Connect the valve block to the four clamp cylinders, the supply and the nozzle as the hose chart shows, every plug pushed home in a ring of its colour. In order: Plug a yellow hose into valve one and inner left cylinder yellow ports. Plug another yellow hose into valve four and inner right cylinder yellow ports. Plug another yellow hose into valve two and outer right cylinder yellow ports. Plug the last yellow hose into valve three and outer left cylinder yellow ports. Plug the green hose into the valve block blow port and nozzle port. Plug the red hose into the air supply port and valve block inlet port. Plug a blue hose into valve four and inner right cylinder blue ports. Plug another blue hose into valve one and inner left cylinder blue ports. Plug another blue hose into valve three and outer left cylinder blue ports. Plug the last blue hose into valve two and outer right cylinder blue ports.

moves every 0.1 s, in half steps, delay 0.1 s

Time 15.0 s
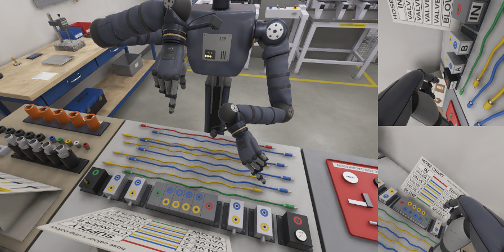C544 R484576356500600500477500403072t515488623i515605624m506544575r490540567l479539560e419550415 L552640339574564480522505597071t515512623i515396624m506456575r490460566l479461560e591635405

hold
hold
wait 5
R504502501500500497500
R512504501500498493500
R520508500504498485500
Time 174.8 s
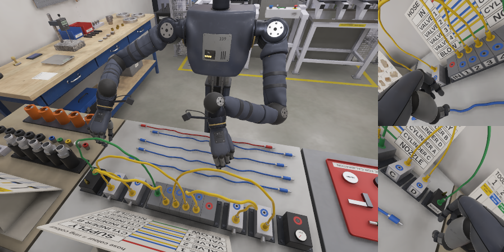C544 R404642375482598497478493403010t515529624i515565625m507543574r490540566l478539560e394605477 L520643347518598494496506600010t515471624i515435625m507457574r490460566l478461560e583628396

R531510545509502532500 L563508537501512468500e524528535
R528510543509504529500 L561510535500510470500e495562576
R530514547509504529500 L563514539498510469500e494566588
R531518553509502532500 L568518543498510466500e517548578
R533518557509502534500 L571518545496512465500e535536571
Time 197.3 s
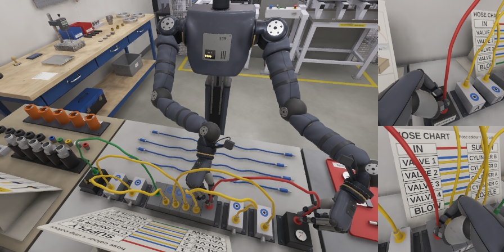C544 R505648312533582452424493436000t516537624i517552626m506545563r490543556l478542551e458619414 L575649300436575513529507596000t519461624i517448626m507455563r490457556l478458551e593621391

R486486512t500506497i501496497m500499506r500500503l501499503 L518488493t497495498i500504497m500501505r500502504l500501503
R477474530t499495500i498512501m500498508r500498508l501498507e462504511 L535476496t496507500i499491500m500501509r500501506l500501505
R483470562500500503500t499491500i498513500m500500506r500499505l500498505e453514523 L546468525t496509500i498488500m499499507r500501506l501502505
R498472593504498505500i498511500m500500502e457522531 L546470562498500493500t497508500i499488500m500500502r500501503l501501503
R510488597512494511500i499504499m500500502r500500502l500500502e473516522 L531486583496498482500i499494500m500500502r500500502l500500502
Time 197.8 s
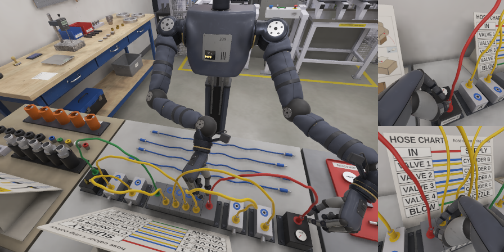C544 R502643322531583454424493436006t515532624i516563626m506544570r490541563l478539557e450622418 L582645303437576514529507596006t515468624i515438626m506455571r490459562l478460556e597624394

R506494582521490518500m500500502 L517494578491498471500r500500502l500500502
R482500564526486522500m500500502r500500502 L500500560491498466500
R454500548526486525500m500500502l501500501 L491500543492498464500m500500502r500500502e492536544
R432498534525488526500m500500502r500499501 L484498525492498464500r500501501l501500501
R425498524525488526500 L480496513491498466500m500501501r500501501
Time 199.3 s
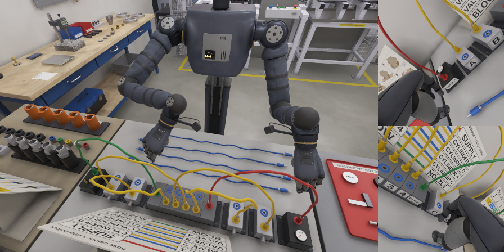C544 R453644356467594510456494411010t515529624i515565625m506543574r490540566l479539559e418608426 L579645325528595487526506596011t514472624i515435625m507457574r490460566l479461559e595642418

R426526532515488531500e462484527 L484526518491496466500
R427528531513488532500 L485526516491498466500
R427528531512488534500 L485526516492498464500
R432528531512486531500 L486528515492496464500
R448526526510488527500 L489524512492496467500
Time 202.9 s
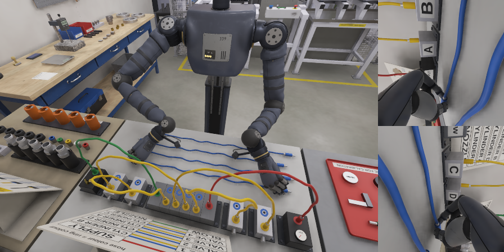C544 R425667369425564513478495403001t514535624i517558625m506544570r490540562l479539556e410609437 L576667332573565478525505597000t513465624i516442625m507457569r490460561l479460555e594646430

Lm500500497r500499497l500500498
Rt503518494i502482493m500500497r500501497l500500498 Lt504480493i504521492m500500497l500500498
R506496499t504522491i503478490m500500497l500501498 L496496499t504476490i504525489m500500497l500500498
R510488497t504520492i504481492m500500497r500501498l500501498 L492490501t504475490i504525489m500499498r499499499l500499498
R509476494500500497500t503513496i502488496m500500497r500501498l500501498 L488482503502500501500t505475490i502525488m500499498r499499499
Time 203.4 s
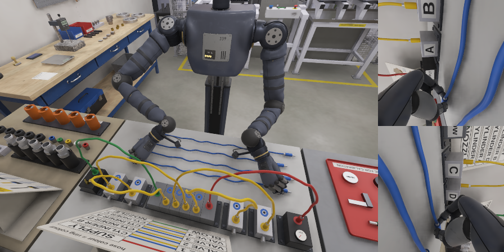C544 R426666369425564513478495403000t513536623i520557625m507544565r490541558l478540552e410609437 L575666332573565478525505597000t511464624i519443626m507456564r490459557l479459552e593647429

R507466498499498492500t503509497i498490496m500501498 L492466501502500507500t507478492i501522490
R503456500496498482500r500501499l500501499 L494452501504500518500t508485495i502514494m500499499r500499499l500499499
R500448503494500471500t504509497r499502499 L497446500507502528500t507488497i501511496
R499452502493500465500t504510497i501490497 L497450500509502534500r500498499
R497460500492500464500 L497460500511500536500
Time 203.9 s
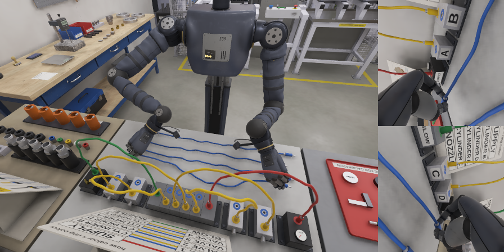C544 R427654368442581509478495403002t514534624i516558625m507545563r490543556l478542551e403604442 L573654332556581482525505597002t515465625i516442626m507455562r490457556l478458550e592646426

R496468499493500465500 L498468499511498536500t502487496
R495472496496502465500e473474530 L497472498512498534500
R495476494499504464500e476474525 L492476497513498532500
R495478494500504463500t501512497i502489496e479476524 L490478493516496532500
R495484494502504464500t501510497i502490496 L489484492517494530500
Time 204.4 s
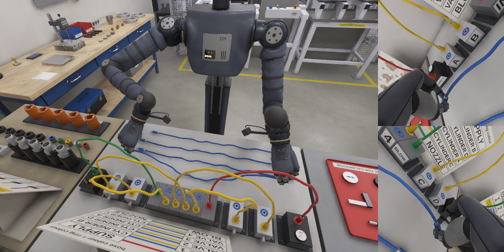C544 R427648367472596508475501403002t515535624i516558625m507545563r489543556l478542551e397597449 L570648332529596495521499598002t515465625i516442626m507455562r490457555l478458550e588644420

R494486491502506464500 L488486493517494530500e493484465
R494488491502508464500 L486488492517492530500e506480465
R494490491502510464500 L486490492517490530500t501486495i502514495l500500501e499482467
R496494489501510466500 L483492492517490530500t501488496i502512496e496486472
R494496488501510466500 L480494493517490530500e500486477
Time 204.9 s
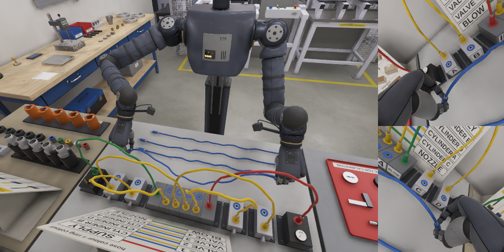C544 R427646365502599511470511405002t515535624i516558625m507545563r489543556l478542551e394595454 L565646331503599510516489598001t515465624i516442626m507455562r490457556l478458551e587640412

R493496490501512466500 L480496493515488531500e495490484
R493496490498512466500 L480498493513488532500e496494489
R494498491494512468500 L476498495511488533500e501498496
R494498491491514468500 L475498496506486532500e506500502
R496500492489516467500 L474500498503486532500e507506510
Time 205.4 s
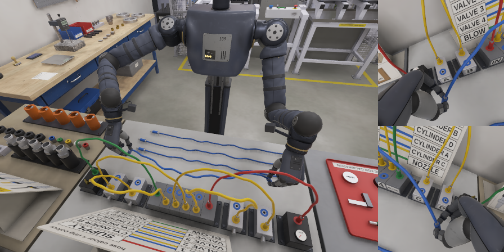C544 R427645361534594505463518409002t515535624i516558625m507545563r489543556l478542551e393595458 L557645329472594520509482598001t515465624i517442626m507455562r490456556l478458551e587638409

R498500493488514469500 L470502500503486532500e506508515
R499502494485514469500 L466502502502486534500e504512521
R499502494484516471500 L460502503501484533500e502514524
R505504494486516475500 L445502507500484530500e502516527
R510502493487514478500 L427502511498486526500e498514526
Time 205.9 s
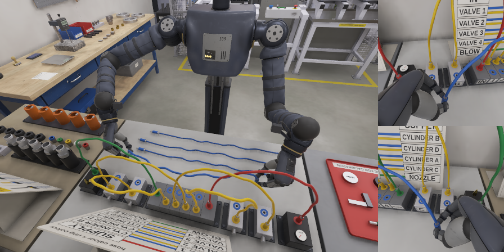C544 R428645359558581487456518412002t515535624i516558625m507545563r489543556l478542551e392597465 L545645330443581516501481598001t515465624i517442626m507455562r490456556l478458551e588641415

R517502488491510486500t500510497 L412500512497490518500e492510517
R519500482494508495500 L400500510497492508500e496500499
R521500476496506502500 L395500507494494501500e491494486
R519500474498504503500 L396500502496496499500t502487496i502514495e489488474
R517498470496504502500 L394500501497496500500t501488496i501513495e485482466
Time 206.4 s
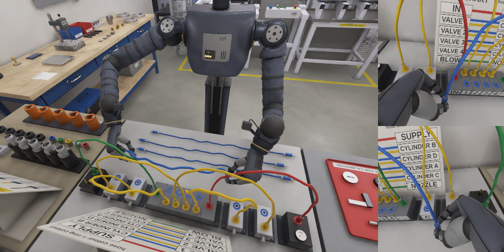C544 R433645353561577479451515414002t514535624i516558625m507545563r489543556l478542551e394600462 L518645332437577509495484599001t515465624i517442626m507455562r490456556l478458551e586641413

R515500469496504502500 L396498500496496499500t501487496i501514495e477478463
R518500469496504502500 L397498498496496499500t502484495i503516494e472474457
R518500466496504502500 L396500495494498501500t502481493i503518492e471468451
R516500465496504502500 L398500494494498501500t503479492i504521491e467460448
R515500464496502502500 L400500490496496499500t503477491i504523490e452462454
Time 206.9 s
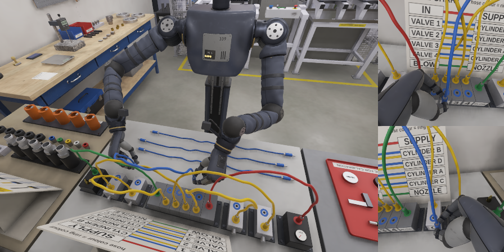C544 R437645344559577474447511416002t514535624i516558625m507545563r489543556l478542551e398604455 L489645331437577504492489599001t514465624i516443625m507455562r490456556l478458551e578633401

R512500464496502505500 L412498487496498499500t504474489i505525488e439472472
R507500463495502504500 L428500483494498501500e439480485
R502508467496502502500 L453508480494498501500e458488493
R499516474496500502500 L478516479494500501500
R499512484 L495512486
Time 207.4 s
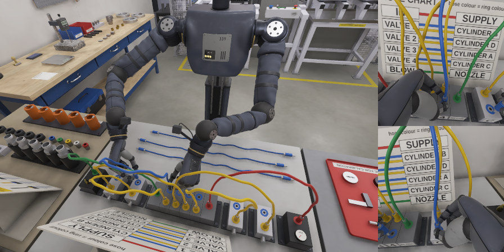C544 R438647334556577471446507416002t514535624i516558625m507545563r489543556l478542551e402607447 L473648325437577500491493599001t514464624i516443625m507455562r490456556l478458551e565628396

R501504496499500502500 Lt502482493i503519492
Lt501489497i502512496
hold
Lt502488496
hold
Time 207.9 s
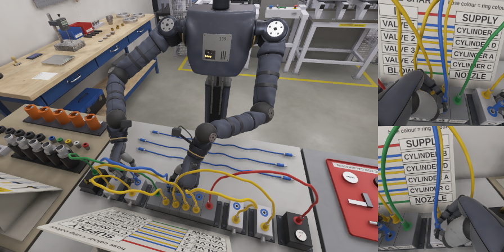C544 R439648334556577470446507416002t514535624i516558625m507545563r489543556l478542551e403608447 L473647325436577499491493599001t514465625i516442626m507455562r490456556l478458551e565628396

L500500500
hold
hold
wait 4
R499498502 L503500502
R497500500 L505502504
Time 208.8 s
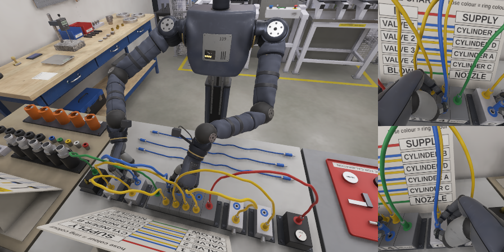C544 R438648334556577470446507416002t514535624i516558625m507545563r489543556l478542551e402608447 L473648325436577499491493599001t514465624i516442626m507455562r490456556l478458551e565628397

Rt502510497 L503504502
R500504500 L502504501
R500506500 L500506500
R502508501 L500508500
R502510501 L500510503
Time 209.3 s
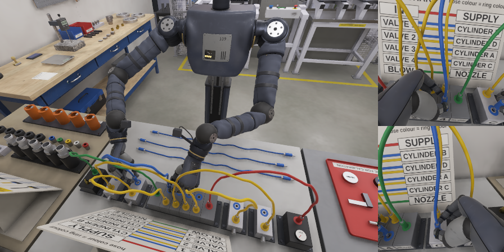C544 R438648334556577470446506416002t514535624i516558625m507545563r489543556l478542551e403608447 L473649325436577499491493599001t514465624i516442626m507455562r490456556l478458551e566628397

R500508503 L500508503
R499506502 L502506501
Lt502486495i503515494
Rt502513496i501488496 Lt502483494i503518493
Rt502516495i502485495 Lt502481493i503520492
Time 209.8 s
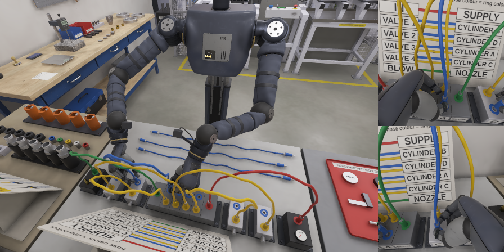C544 R438650334556577470446506416001t514535624i516558625m507545563r489543556l478542551e403608447 L473650326436577499491494599001t514465624i517443625m507455562r490456556l478458551e566629398

Rt503518494i503483494 Lt502478492i503522491
Rt503520493i504480492 Lt503476490i505524489
Rt503522491i504478490 Lt503474489i504525488
Rt503523491i502477489
hold
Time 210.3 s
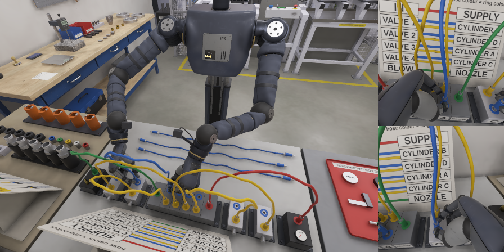C544 R438650334556577470446506416000t514536624i516557625m507545563r489543556l478542551e403608447 L473650326436577499491494599001t513464624i516443625m507455562r490456556l478458551e566629398

hold
hold
hold
L498504499500500497500
R503504500498500506500t505525489i505476488 L496504502494500491500t505473489i505526487
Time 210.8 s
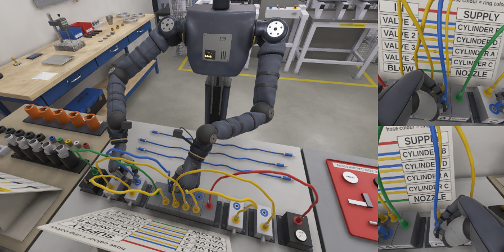C544 R438650334556577470446506416000t514535624i516557625m507545563r489543556l478542551e403608447 L473650326437577499491494599001t513464624i516443625m507455562r490456556l478458551e566629397

R504504501494500511500t505526489 L495506504491500486500t505472488
R503508502496500509500 L496508502493500490500i505527487
R500512500496500505500i505475488 L498514499494500495500t505472488
R501518498496500502500 L501520498494500498500
R501522498496500502500 L501524498494500498500
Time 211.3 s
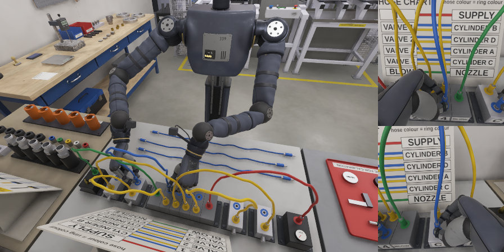C544 R439650335551579466446499416000t515535624i516557625m507545563r489543556l478542551e403610449 L473651326442581493491502600001t514464624i517443625m507455562r490456556l478458551e565629398

R500520500498500503500
hold
hold
R500514497
Rt502526489
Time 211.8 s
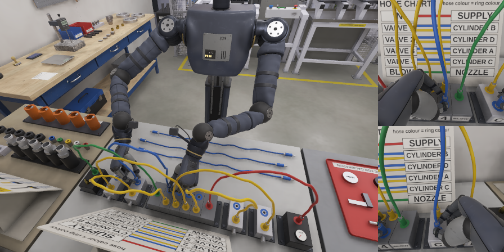C544 R439651335550579464446496416000t516535624i516557625m507545563r489543556l478542551e404611449 L473651326442581492491504600001t514464624i517443625m507455562r490456556l478458551e565630399

hold
hold
hold
hold
hold
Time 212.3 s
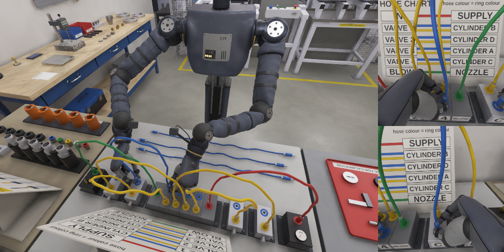C544 R439651335550579464446496416000t515535624i516557625m507545563r489543556l478542551e404611449 L473651326442581492491504600001t514464624i517443625m507455562r490456556l478458551e565630399

R500506497506500499500t501520492i504481492 L501508496506498499500t503479492i503521491
R500498497507500498500t500507498i501493498 L501500496508498499500t501493498i501507498
R501490496t500499500i498501500 L496492495506500499500t500501500i499499500
R504480495t500498500i495502499 L494482498t500502500i498498500
R504474498500500500500t501497500i499502499 L494474501t501503500i499497500
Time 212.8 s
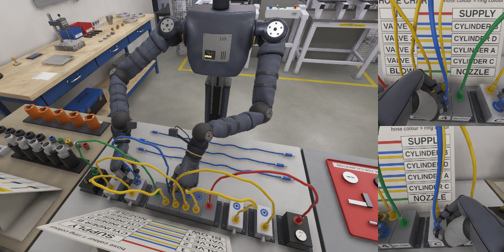C544 R439650334551579467446500416003t514534624i517559626m507545563r489543556l478542551e403610448 L473650326442581495491500600003t513467624i517442626m507455562r490456556l478458551e564628397

R504474501i499501500 L495474504t501502500i499497500
R503486502i499501500m500500501 L498486503t500502500
Ri499501500m500500502r500499502l500499501 Lt500501500m500501505r500502504l501502503
Rt500499500i499501500m500499507r500498506l501498505 Li499499499m500500505r500501503l501503504
Ri499501500m500499505r500499505l501499504 Lm500500505r500502506l500501503
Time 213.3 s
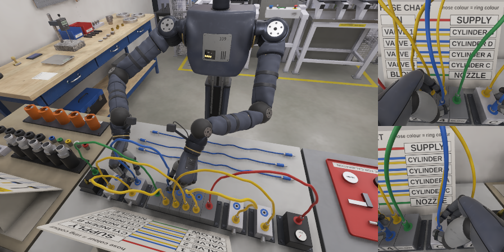C544 R439646334551579467446500416006t515532624i516561625m507545564r490542557l478541552e403609448 L472646326442581494491500600007t514469624i516438626m507455565r490458558l478459553e564628397

Rt500503500i500498500m500499509r500499508l501499507 Lt501495500i500506500m499501508r500502508l500501506
R500500497i500496500 L501500498i500504500
R498500496t500504500 L502502497t501495500i501505500
Rt500503500i501496500 Lt500496500i501506500
Rt500503500i501496500 Lt500496500
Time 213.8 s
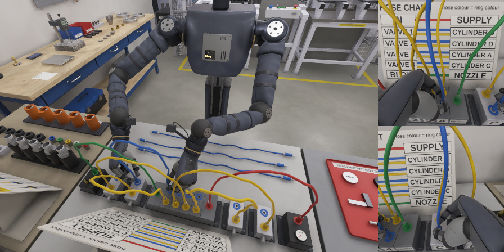C544 R439646334551579467446500416001t515535624i516558625m507543574r490541566l479539560e403609448 L472647326442581494491500600000t515464624i516443626m506456574r490460566l478461559e564627397

Rt500503500i501496500 Lt500501500i501506499
R497502500t500504500i500496500 L503502500t500495499i501507498r500500499
R497508500496500502500t500504500i500495500 L503508500497500500500t501489497i502512496m500500497r500500497l501500498
R499514502495500504500t500502500i500498500 L503514500493500500500t501487496i502512496
R500514503t500511497i502489496m500500498r500500499l500500499 Li502513495m500500497r500500497l501499497
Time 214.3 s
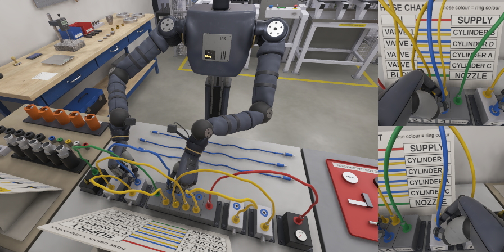C544 R439646334551579465446497416000t516537625i516555627m507543574r490541566l479539560e403609448 L472647326442581493491502600000t516463625i517446626m506456572r490460565l479461558e564628397

R499514502t501520493i504480492m500500497r500500497l500500497 L500512500t501485495i502515494m500500497r500500497
R498514499t501525490i504476489m500500497l501500497 Lt501483494i502517493m500500497r500500497l501500498
R500514497502500501500m500500497r500500497 Lt501481493i502518492m501500497r500500497l500500498
Rt501525490m500500497r500500497l501501498 Lt501479492i503520491m501500497r500500497l500500498
R500512500m500500497l501500498 Lt501478491i503522490m500500497l500500498
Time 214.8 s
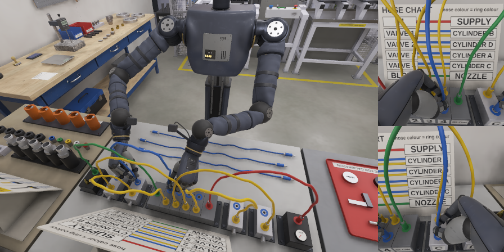C544 R439647334550579464446496416000t517538624i517554626m507543570r490541563l479539556e403610449 L473647326442581491491504600000t516462625i518447626m506456568r490460560l479460555e564628398

Rm500500497r500500497l500500498 Lm500500497r500499497l500499498
Rm500500497l500500498 Lm500500497l500499498
Rm500500497r500501497l500500498 Lt502478491m500499498l500499498
Rm500500497l500501498 Lr499499499
R498518499498500503500r500501498l500501498 L501520498497500498500
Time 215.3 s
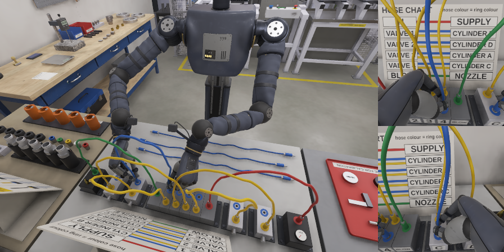C544 R439647334550579464446496416000t517538624i517555626m507543565r490541558l479540553e403610449 L472647326442581491491504600000t516462624i516447626m507455563r490459557l478459551e564628398

R499528502494500505500m500501498r500501498 L501528498492500497500
R500536503492500507500l500501499 L503536500490498497500r500498499
R499544502491500508500m500501499r500501499e508520513 L503546500488498496500e509514514
R500546500495500506500r500501499 L501548498
L501546496
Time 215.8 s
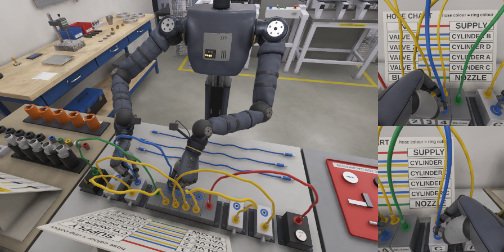C544 R439648335546577457447485417000t517539624i517555626m507544563r490542556l478542551e404612452 L472647327441579483491515598000t516462624i516447626m506455563r490457556l478459551e566630400

R499540494 L499546492
R497534490
R495534494 L503542490
R492534494 L507536488
R490534497 L508536489
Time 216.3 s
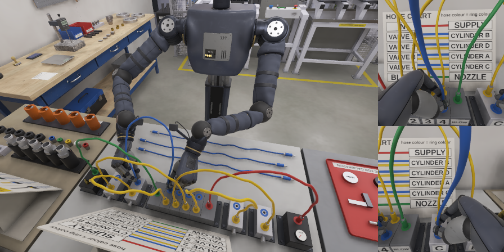C544 R439649335546577456447485417000t517539624i517555626m507545563r490543556l478542551e404613451 L472649327441579483491515599000t517461624i516447626m506455563r490457556l478459551e566630400

R490532500 L509534492
R491526498510502500500 L508528493506498495500
R494518495514502498500 L504520491512498497500
R495512494512500497500 L502514491512498497500
R495510496510500497500 L503510492510500497500
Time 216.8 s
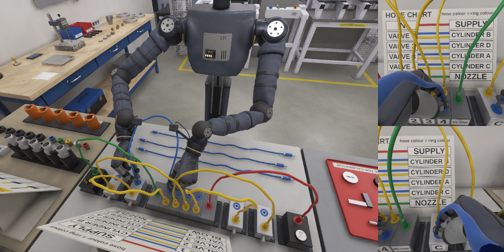C544 R439648335548578460446490416000t517539624i517555626m507545563r490543556l478542551e403611450 L472649326441580486491510599000t517461624i516447626m506455563r490457556l478459551e565630399

R495508496 L504510495507500498500
hold
R497510498503500500500
hold
hold
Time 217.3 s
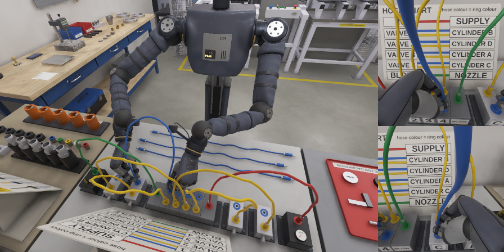C544 R439648334549579462446493416000t517539624i517555626m507545563r490543556l478542551e403610450 L472648326442581489491507599000t517461624i516447626m506455563r490457556l478459551e565629398

hold
hold
hold
hold
hold
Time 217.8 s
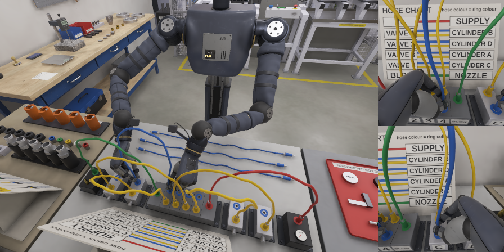C544 R439648334549579462446493416000t517539624i517555626m507545563r490543556l478542551e403610450 L472648326442581489491507599000t517461624i516447626m506455563r490457556l478459551e565629398

hold
hold
hold
hold
R497504500t500522491 L504506495
